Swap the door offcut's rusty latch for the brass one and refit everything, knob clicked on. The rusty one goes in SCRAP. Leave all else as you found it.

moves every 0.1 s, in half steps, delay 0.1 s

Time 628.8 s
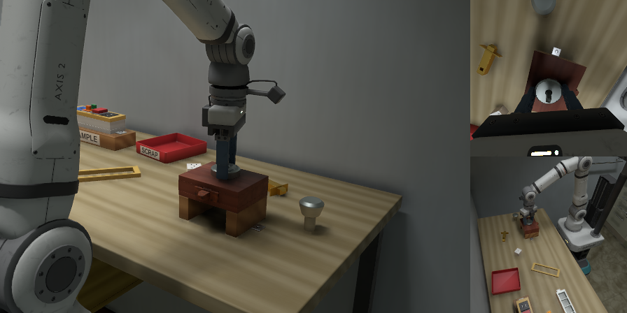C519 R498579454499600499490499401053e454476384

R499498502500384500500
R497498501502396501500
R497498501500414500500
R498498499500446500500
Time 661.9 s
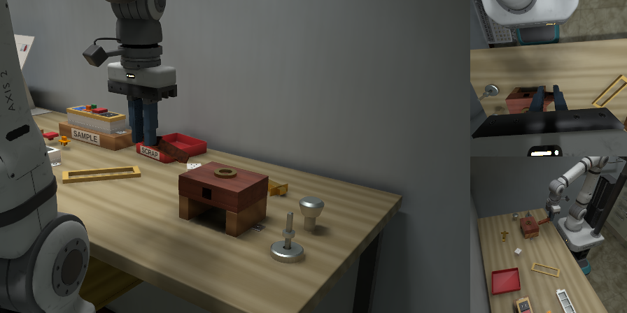C519 R462561441501600503416499554018e439475351

R492522610515488491500
R491526614517486490500
R492528617517486492500
R494528616517486492500
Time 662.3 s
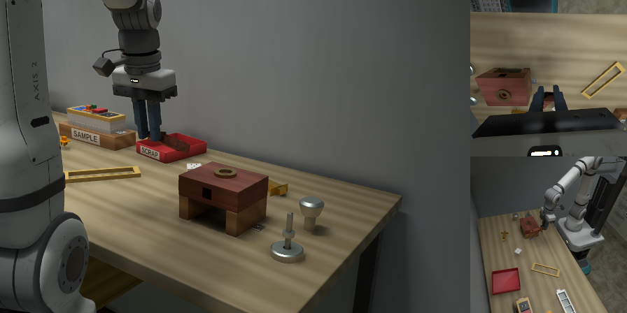C519 R461566462506599512411499546018e443474367

R493528615518486493500
R493528615518486493500
R493528615518486493500
R492530617518486493500
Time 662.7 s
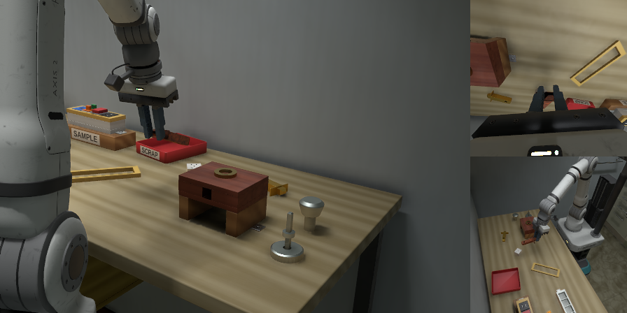C519 R460573488509596525407499537018e445477389

R490530616518486493500
R493530615518488495500
R493530615520488496500
R491532614520486496500
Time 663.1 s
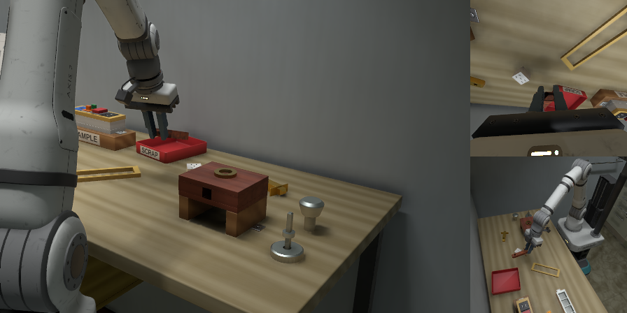C519 R458578508510593535404499529018e446481402

R489532613520486496500
R492534612518486495500
R494536607517488497500
R494536592514490498500
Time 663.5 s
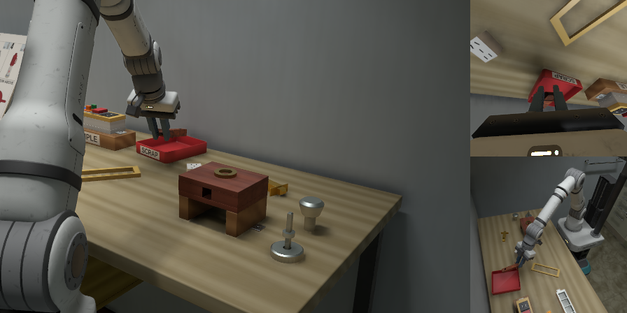C519 R456585531509588546402499520018e446489419

R495534570512492499500
R497536540
R499540517
R499534502
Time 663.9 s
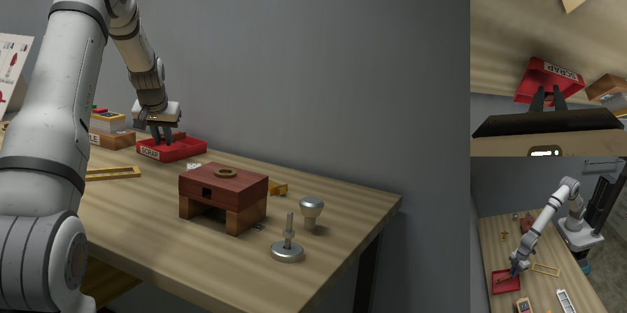C519 R455594543508585552401499516018e447498432

R501524498
R501516498
R500512500
R500506500
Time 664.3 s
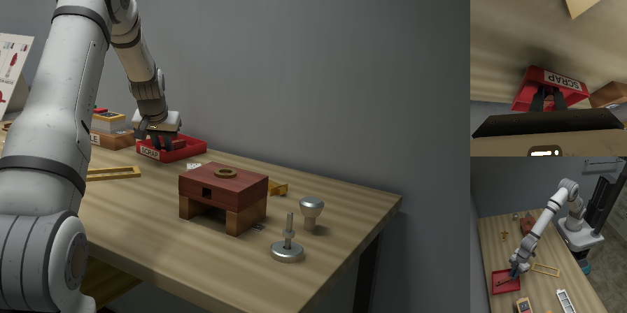C519 R455599543508585552401499516018e447500433

hold
hold
hold
R502500501
R505500504
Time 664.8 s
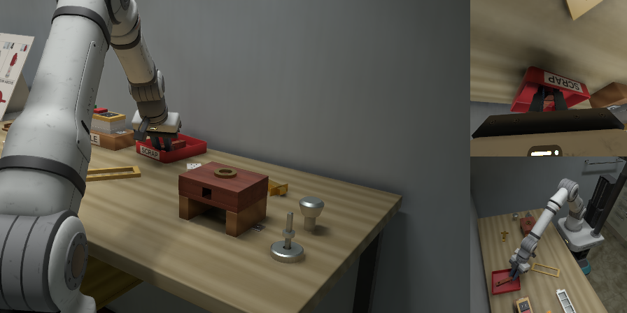C519 R455599543508585552401499516018e447500433

R508500508
R509500510
R506504505
R504510502
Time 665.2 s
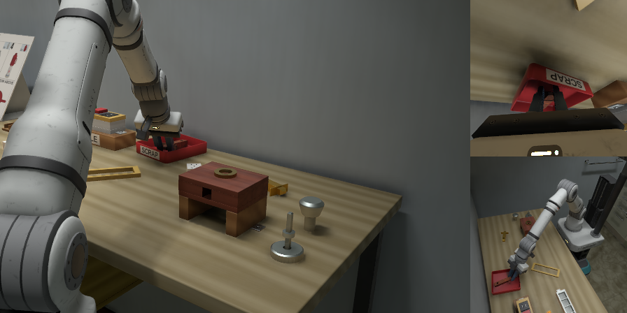C519 R457599545508585552401499516018e447501434

R500512500
R500500500500500500500
hold
hold
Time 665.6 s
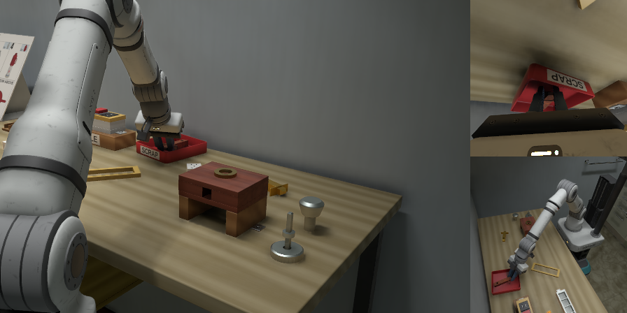C519 R457599545508585553401499516018e447501434

hold
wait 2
R498500499500500500510
hold
hold
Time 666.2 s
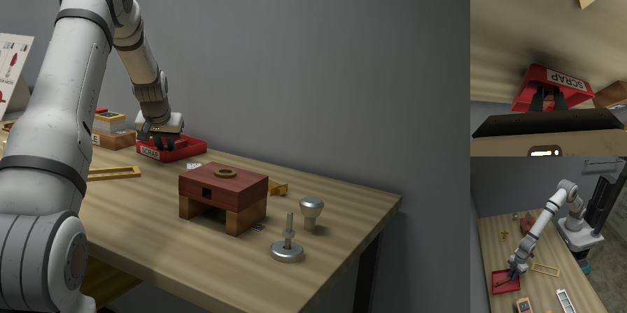C519 R457599544508585553401499516024e447501434

hold
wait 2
R500484500
R501468498498500499528
R507452494
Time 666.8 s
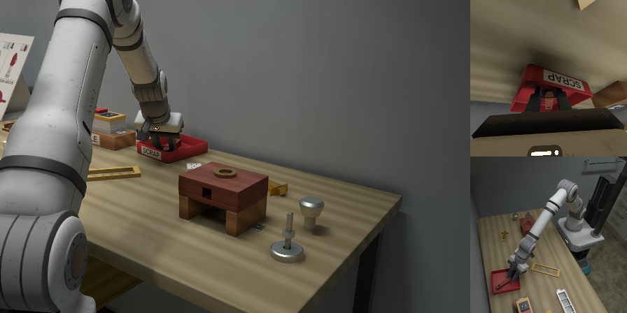C519 R457597545508585552401499516028e447500433

R515448487497498501500
R539456467495490502500
R564468445488482501500
R581480431484476502500
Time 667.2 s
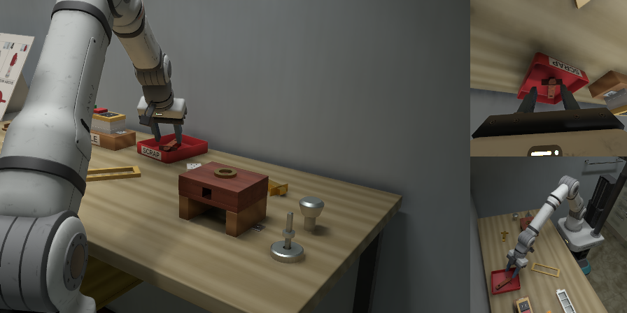C519 R460589542506586551401499513051e449496429

R585488428482472501500
R584496426480470500500
R586498425479470497500
R587500423479470497500
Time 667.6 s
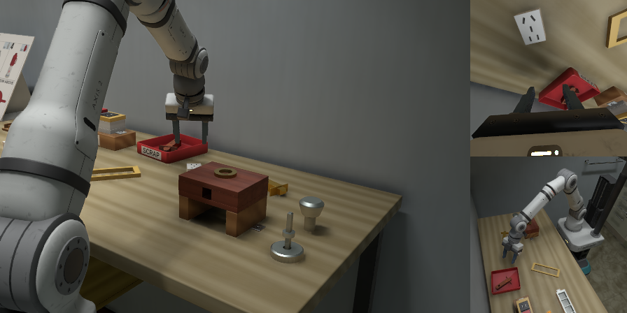C519 R478586526496592539400499493056e459492421

R589500424480470496500
R589502424480472496500
R589502424481472494500
R589504424481470494500
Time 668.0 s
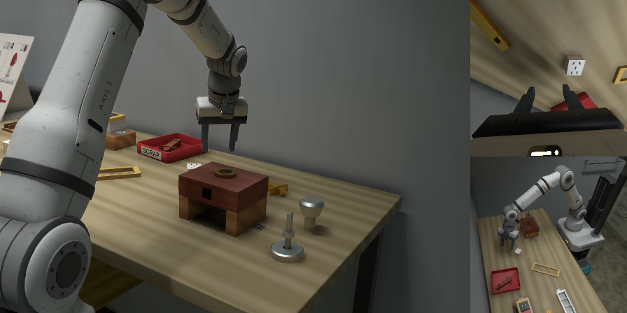C519 R494586512492596528403499475056e465491418

R591504424482470492500
R591504424482472492500
R588506425483472490500
R580508433483472490500
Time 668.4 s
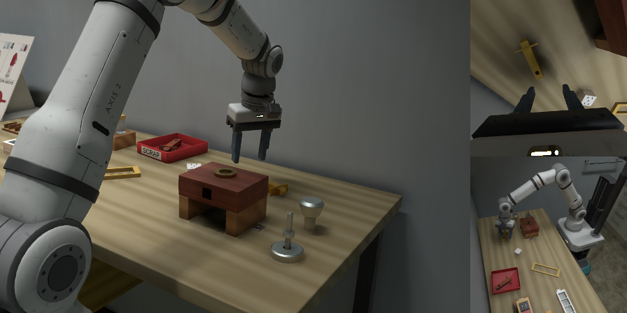C519 R512587497492599514410499456056e472492415

R569510443485474489500
R548512460488480492500
R529510474492486494500
R514506489495492496500
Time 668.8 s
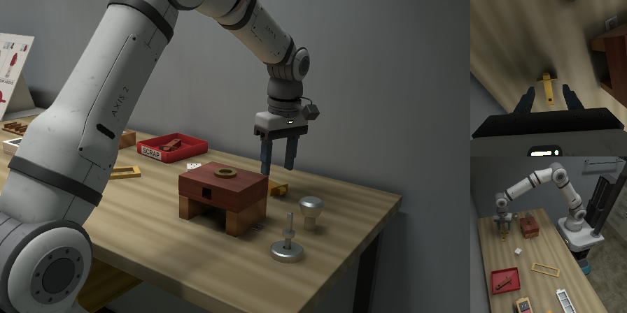C519 R526589485497600503420499441056e478493414

hold
R500500500
hold
hold
hold
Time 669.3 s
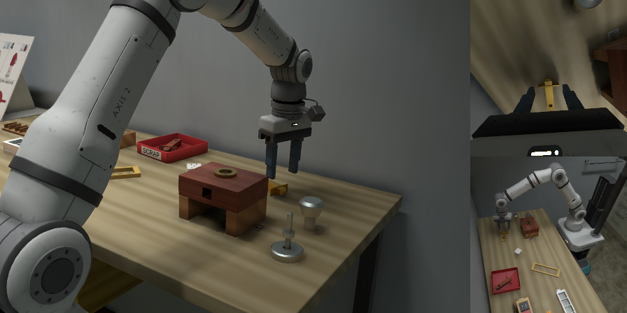C519 R527590484498600501422500438056e478494414

hold
R505512494500500500478
R509526489500498500500
R508542492
R501548498
R497542503
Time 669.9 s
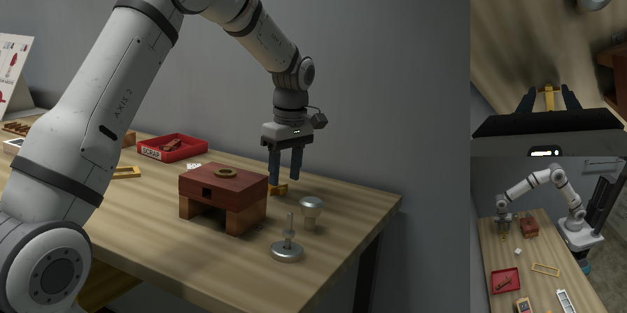C519 R529596483498600501422500437043e480495416

R497528501
R499512502
hold
R500500500
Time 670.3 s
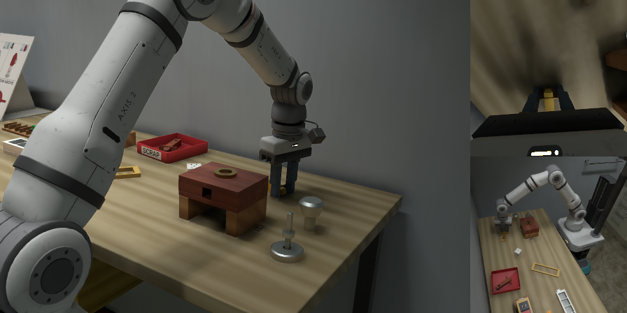C519 R528601483498600501422500437034e481496417

R500500500500500500466
hold
hold
hold
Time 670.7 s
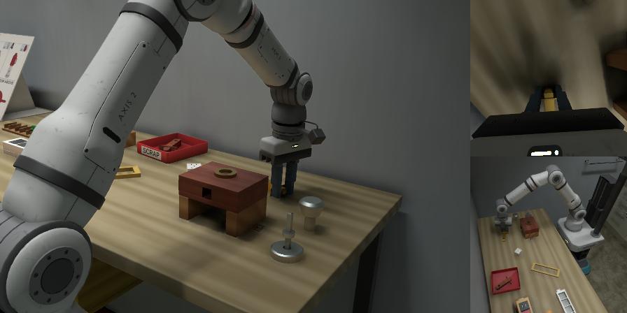C519 R528601483498600501422500437019e481497417

hold
hold
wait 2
R500484500
R499464497
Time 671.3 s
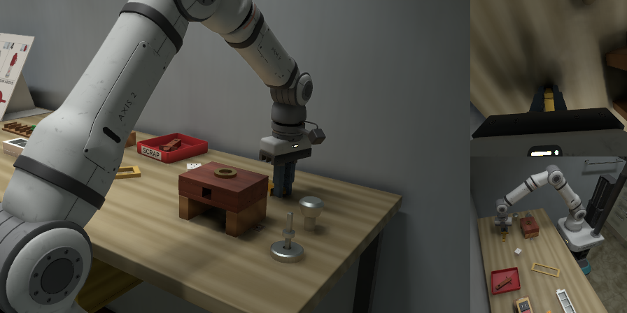C519 R528600483498600501422499437016e481496417

R492434492500506500500
R484416482500514500500
R472408465500524500500
R457416448500532500500
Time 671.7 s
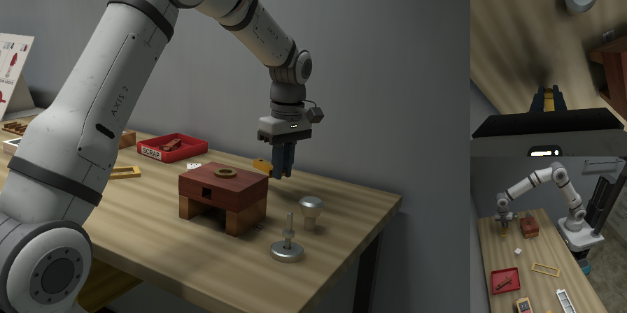C519 R526586480499600501417500444016e475490410

R444430434500536500500
R437446426499538502500
R431464419499540502500
R430476416499540502500
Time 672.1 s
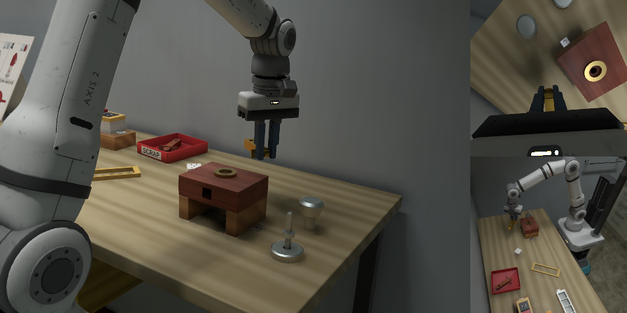C519 R515575468499600502407500464016e467482399

R427484413500540500500
R427490413500540500500
R427496413500540500500
R428498415499540502500
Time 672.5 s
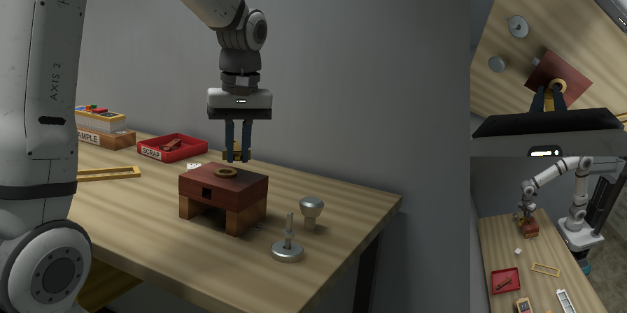C519 R501572450500600502400500492016e454476382

R428500415501540503500
R426504415501540503500
R429510414500540500500
R432514417500540500500
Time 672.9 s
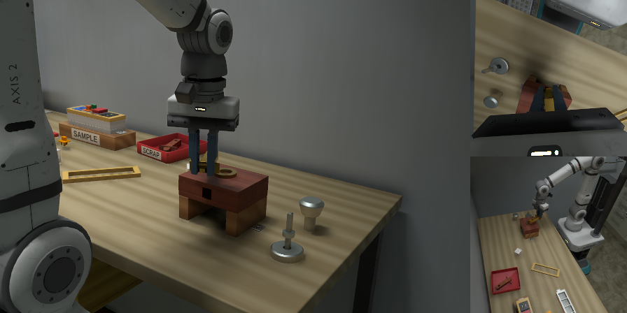C519 R486573433499600502402499520016e441474364

R442524433499538502500
R457536450499538502500
R480550476499534502500
R495554496500528500500
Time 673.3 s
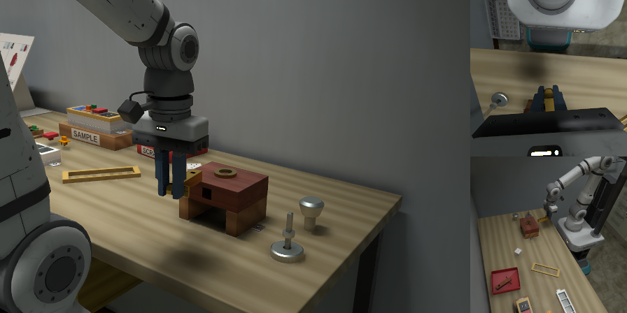C519 R476579421500600502411499545016e433476350

R505542509500518500500
R508524512500510500500
R507508510
hold
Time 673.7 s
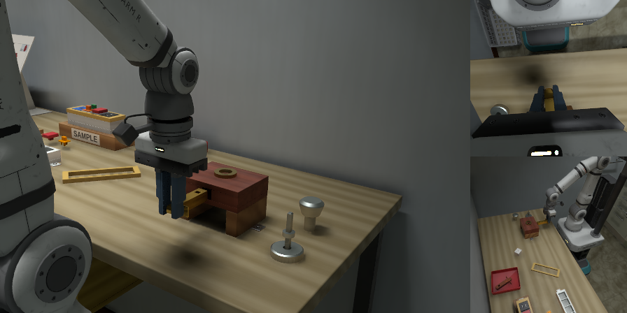C519 R477586422500600502417499555016e436475355

hold
hold
hold
R503500503
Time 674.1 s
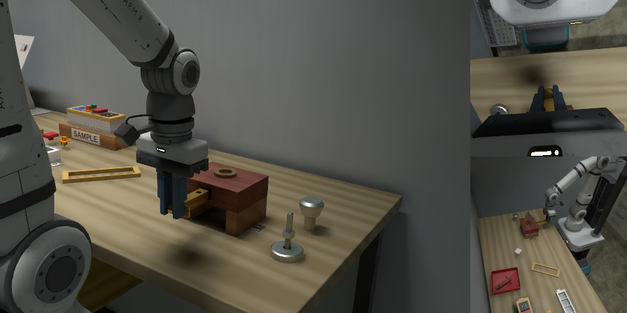C519 R477586422500600502417499555016e436475356

R505500509
R506500511
R506498511
R507498510
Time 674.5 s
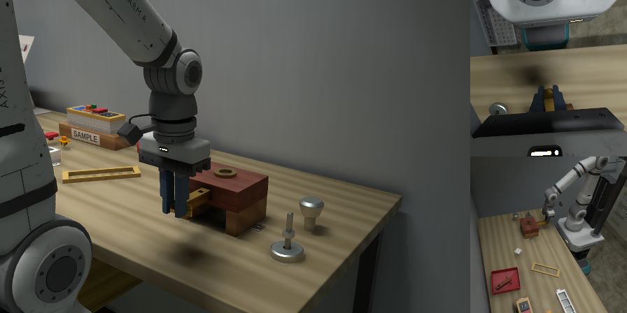C519 R478586424500600502417499555016e438475358

R509498510
R511498514
R502500501500500500500
R502500501503500499500
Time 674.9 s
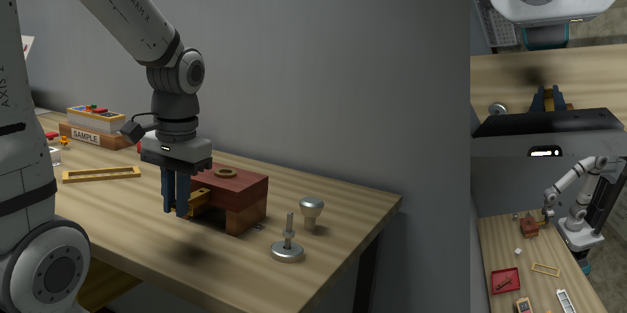C519 R478586424499600501417499555016e438474359

R500500500
hold
hold
hold
R508498512501500498500
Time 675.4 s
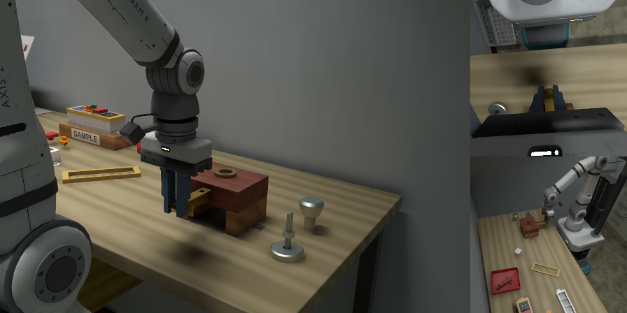C519 R478586424499600502417498555016e438475358

R515498524
R526498540
R534500552
R536500556
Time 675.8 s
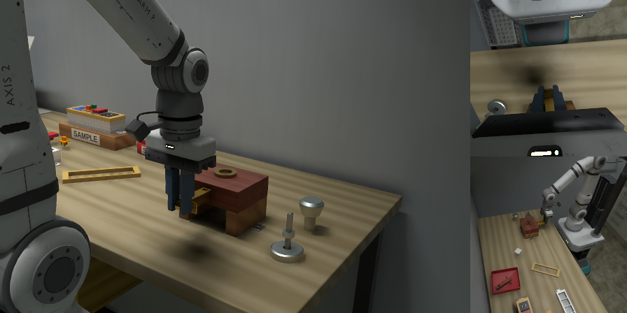C519 R480586427499600500417499555016e440474362

R536500556
R535500555
R533500550
R526500540
